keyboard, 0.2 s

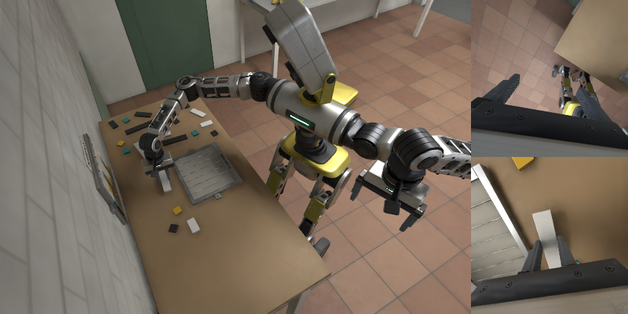R -345 926 703, 0 100 -1, -93 0 -38, 29. L 302 598 342, 0 100 0, -72 0 69, 110. Base. Camera 975, -4 75 66, 100 5 0

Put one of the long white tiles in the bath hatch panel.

R> d18 r9 w12 e14 x10
